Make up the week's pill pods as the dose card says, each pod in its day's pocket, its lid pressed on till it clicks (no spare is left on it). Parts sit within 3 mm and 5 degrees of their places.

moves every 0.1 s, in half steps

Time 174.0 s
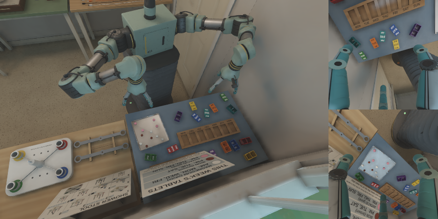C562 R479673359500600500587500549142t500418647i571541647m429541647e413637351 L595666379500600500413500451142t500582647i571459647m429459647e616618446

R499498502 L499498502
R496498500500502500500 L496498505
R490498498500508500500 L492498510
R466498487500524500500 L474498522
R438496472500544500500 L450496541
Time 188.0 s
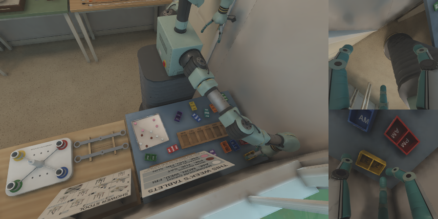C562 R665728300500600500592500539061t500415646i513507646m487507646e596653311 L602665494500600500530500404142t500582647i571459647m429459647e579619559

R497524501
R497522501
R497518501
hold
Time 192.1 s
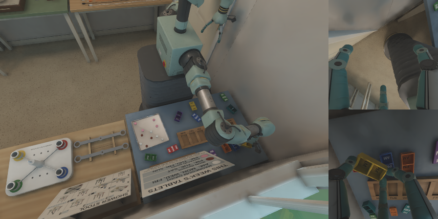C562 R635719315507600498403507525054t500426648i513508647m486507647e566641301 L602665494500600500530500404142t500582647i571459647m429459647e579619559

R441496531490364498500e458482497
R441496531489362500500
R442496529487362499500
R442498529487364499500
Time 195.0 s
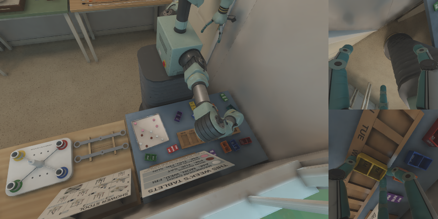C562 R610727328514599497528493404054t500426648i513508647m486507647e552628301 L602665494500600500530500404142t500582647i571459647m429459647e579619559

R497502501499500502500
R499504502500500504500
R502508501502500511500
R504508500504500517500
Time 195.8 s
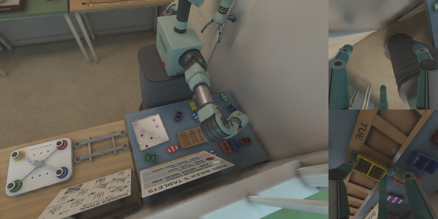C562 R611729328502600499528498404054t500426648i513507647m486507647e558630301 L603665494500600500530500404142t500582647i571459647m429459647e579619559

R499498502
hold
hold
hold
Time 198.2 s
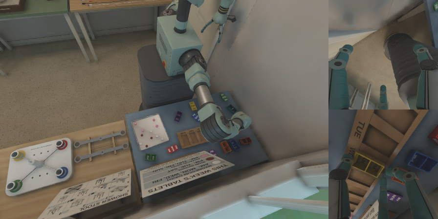C562 R612727326500600499529499404061t500416646i513508646m487508647e558630301 L602665494500600500530500404142t500582647i571459647m429459647e579619559

R522452438500496500500t500499500e482488502
R536468400502492501500e496498500
R546492380502490501500e511510498
R545516382502490501500e531522497
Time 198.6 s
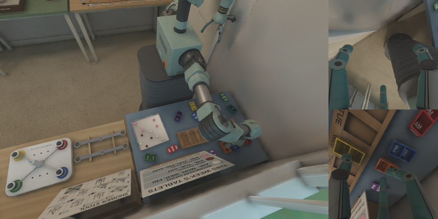C562 R618723311500600500532500405061t500415646i513508646m487508647e556628301 L602665494500600500530500404142t500582647i571459647m429459647e579619559

R533526408500492500500e533524498
R519524445
R507514475
hold
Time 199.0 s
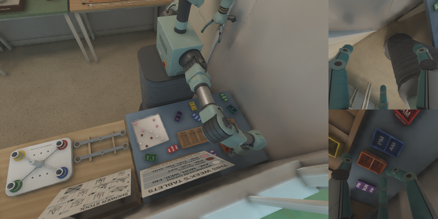C562 R622727301500600500535501406061t500415646i513508646m487508647e560631301 L603666494500600500530500404142t500582647i571459647m429459647e579620559

R499500497
hold
hold
R497498501
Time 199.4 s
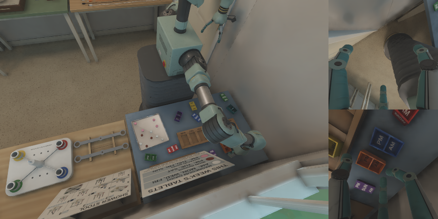C562 R622727301500600500535500406061t500415646i513508646m487508647e561632301 L602665494500600500530500404142t500582647i571459647m429459647e579620559

hold
R499504504
R499512504
R499522502
R499526502
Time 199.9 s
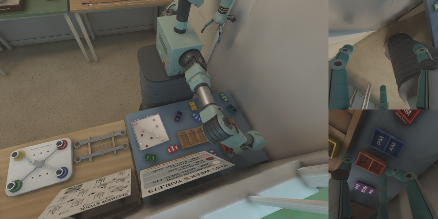C562 R622728301500600500535500406061t500415646i513508646m487508647e562632301 L602665494500600500530500404142t500582647i571459647m429459647e579620559

R497524501
R497518501
R497510501
hold
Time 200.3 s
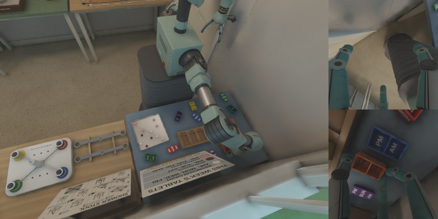C562 R622733301500600500535500406061t500415646i513508646m487508647e563634301 L602665494500600500530500404142t500582647i571459647m429459647e579620559

hold
hold
hold
Rt500505499
hold
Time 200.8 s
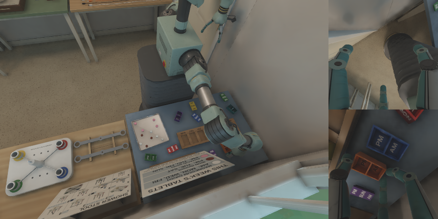C562 R622733301500600500535500406059t500418647i513508646m487508647e563634301 L602665494500600500530500404142t500582647i571459647m429459647e579620559

Rt500507500
Rt500514500
Rt500514501
Rt500517499
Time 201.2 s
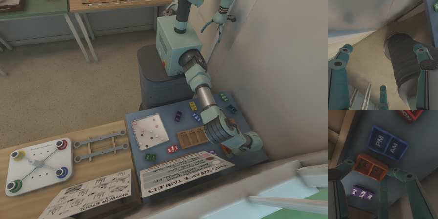C562 R622733301500600500535500406055t500427646i513510647m487510647e563634301 L602665494500600500530500404142t500582647i571459647m429459647e579620559

Rt500518499i501496500m500497499
Rt500519500i501493500m500493499
Rt500518503i501488499m500489498
Rt500516505i500484497m501484497
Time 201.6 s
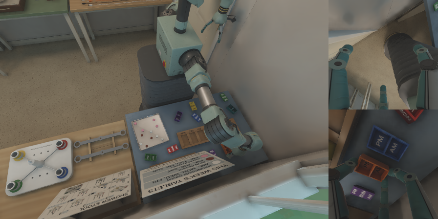C562 R622733301500600500535500406054t500431645i514512648m486512647e563634301 L602665494500600500530500404142t500582647i571459647m429459647e579619559

Rt500514507i500481496m501481496
hold
hold
hold
R499488502
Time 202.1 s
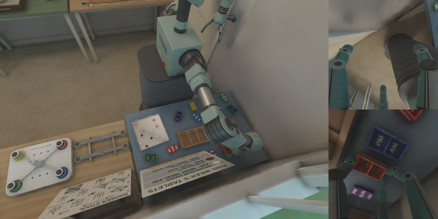C562 R622733301500600500535500406054t500425647i514506647m487506647e563634301 L602665494500600500530500404142t500582647i571459647m429459647e579620559

R499476502
R498450506500510500500
R497426514500524500500
R496422526501552498500e474482501
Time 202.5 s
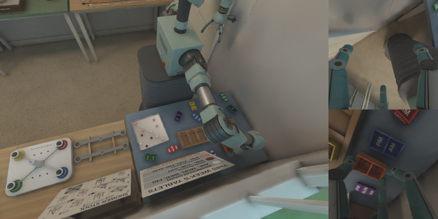C562 R622729302500600500533500406054t500425647i514506647m487506647e561632301 L603665494500600500530500404142t500582647i571459647m429459647e579620559

R495434541501580498500
R496458554503608497500
R495478562505624498500
R495490569507634498500e493512497
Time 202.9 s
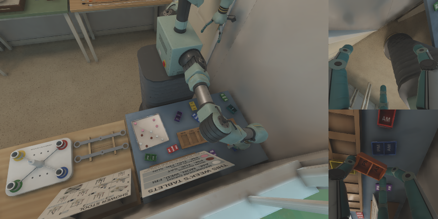C562 R622719309502600501481501402054t500425647i514506647m487506647e557630301 L602665494500600500530500404142t500582647i571459647m429459647e579619559

R494496571509640499500e497520497 L497498501
R496498571508642501500e500524496
R496498571510642502500e500522496
R494498573510642502500e503524497
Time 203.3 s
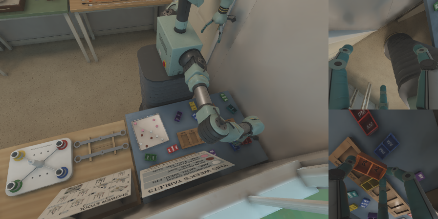C562 R621719319503600504424505435054t500425647i514506647m487506647e556633301 L602665494500600500530500404142t500582647i571459647m429459647e579619559

R496496571510642502500e503522497
R496496573511642504500e510524497
R496496571513640505500e514524497
R494496571513640505500e514526497
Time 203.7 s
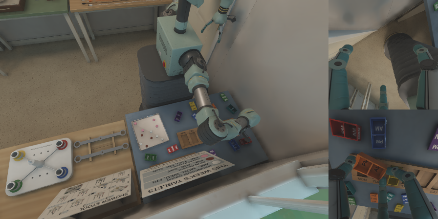C562 R621719332506600506402504517054t500425647i514506647m487506647e557636300 L602665494500600500530500404142t500582647i571459647m429459647e579620559

R494498571513640505500e518526498
R495502569515636506500e520526499
R495506564514628508500e525528501
R495516552512604507500
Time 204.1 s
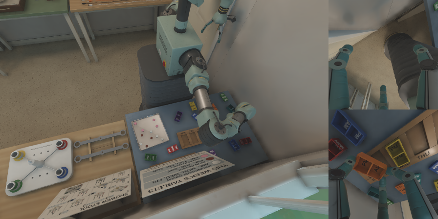C562 R620719343508599509440498580054t500425647i514506647m487506647e559640300 L602665494500600500530500404142t500582647i571459647m429459647e579619559

R496528539509578505500
R497528525506548502500
R498522512
hold
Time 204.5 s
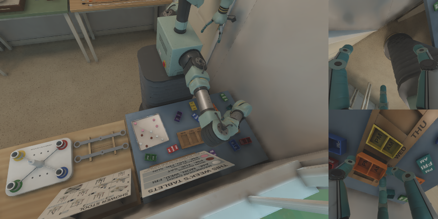C562 R620724348509599510470493595054t500425647i514506647m487506647e563643300 L602665494500600500530500404142t500582647i571459647m429459647e579620559

R497504501500504500500
hold
R497498501
hold
hold
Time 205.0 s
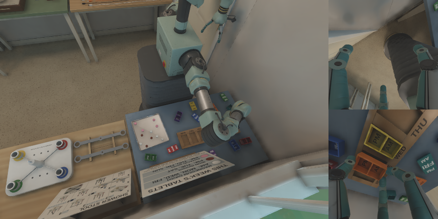C562 R620725348509599510472493596054t500425647i514506647m487506647e563643300 L602665494500600500530500404142t500582647i571459647m429459647e579620559

R497498503
R495500502498500499500
R495502502
R495504502
R497506503
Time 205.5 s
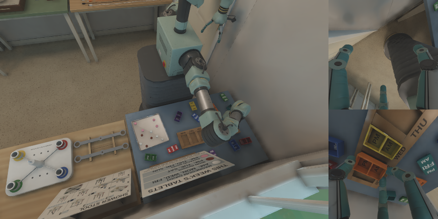C562 R620725348509599509472494596054t500425647i514506647m487506647e563643300 L602665494500600500530500404142t500582647i571459647m429459647e579620559

R497506501
R496504499
R495502496
R495500496
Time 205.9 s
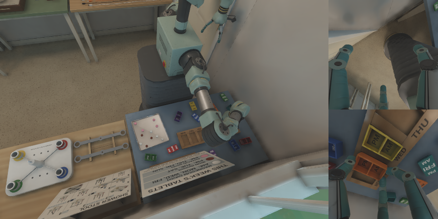C562 R620727348509599509472494596054t500425647i514506647m487506647e563643300 L602665494500600500530500404142t500582647i571459647m429459647e579620559

R496500499
R498502499
R497504501497500503500
R500506504493500508500
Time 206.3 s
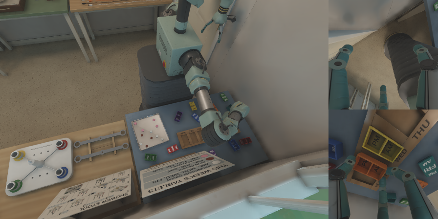C562 R619727347509599509472494596054t500425647i514506647m487506647e564643300 L602665494500600500530500404142t500582647i571459647m429459647e579620559

R502508507487500512500
R503508508486500514500
R502506505487500512500
R500500504490500509500
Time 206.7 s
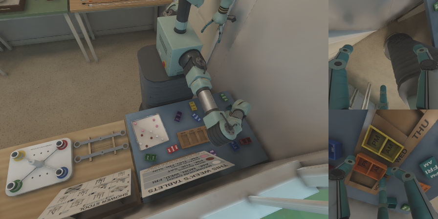C562 R620729348502600502472499596054t500424647i514506647m487506647e571645301 L602665494500600500530500404142t500582647i571459647m429459647e579620559

hold
hold
hold
hold
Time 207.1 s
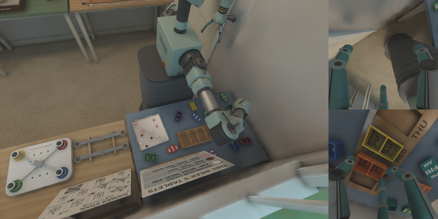C562 R620729348500600499472501596054t500424647i514506647m487506647e573645302 L602665494500600500530500404142t500582647i571459647m429459647e579620559

Rt500503500i499503499m500503499
Rt500506504i499505499m500504499
Rt500513506i499505498m500505499
Rt500515506
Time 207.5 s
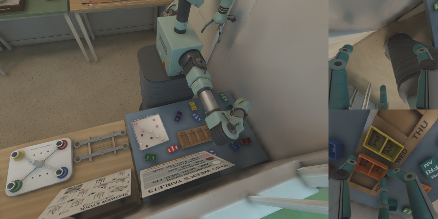C562 R620729348500600499472501596056t500426650i513510646m487510646e573645302 L602665494500600500530500404142t500582647i571459647m429459647e579620559

Rt500512505i500499500m500499500
Rt500503502i501494501m500494500
Rt500493498i501489501m500489500
Rt500479491i501485501m500486500
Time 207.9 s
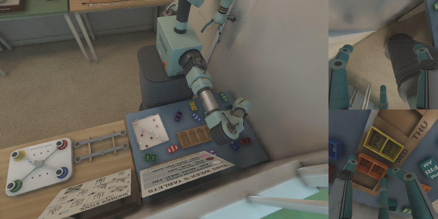C562 R620729348500600499472501596056t500423650i513508647m486508647e573645302 L602665495500600500530500404142t500582647i571459647m429459647e579620559

Rt500472485i501485500m500486499
Rt500474484i500490498
hold
hold
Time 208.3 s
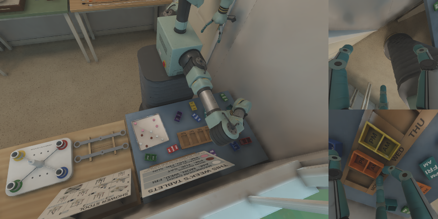C562 R620729349500600499472501596073t500395634i513498646m486497646e573645302 L602665494500600500530500404142t500582647i571459647m429459647e579620559

R498498499
hold
R497498501
R496498505
R495498507
R495498507t500521514i500516501m501517500
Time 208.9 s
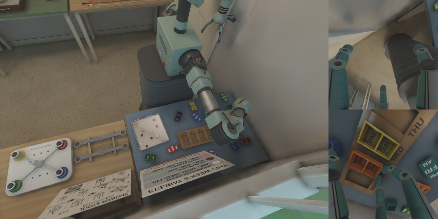C562 R620729349500600499472501596074t500394633i513497646m486496646e573646302 L602665494500600500530500404142t500582647i571459647m429459647e579620559

Rt500521513i502520500m501519500
Rt500518511i500516501m500511501
Rt500508503i501502500m498500500
Ri500495500m499496500
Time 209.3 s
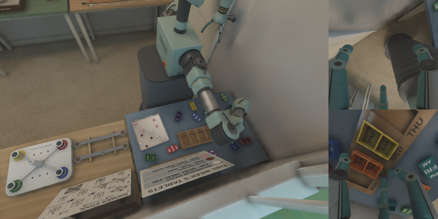C562 R620729349500600499472501596066t500413645i514513647m487510647e574646302 L602665494500600500530500404142t500582647i571459647m429459647e579620559

Rt500502501i500494500m500497500
R497496501t500499500
R497490501t500498499
R499480497t500497499
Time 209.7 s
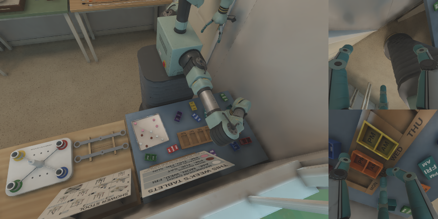C562 R620729349500600499472501596064t500411644i514508647m487508647e573646302 L602665494500600500530500404142t500582647i571459647m429459647e579620559

R502464490500498500500t500498499
R509456471500496500500t500503501
R521460439500490500500t500506502
R530472409500486500500
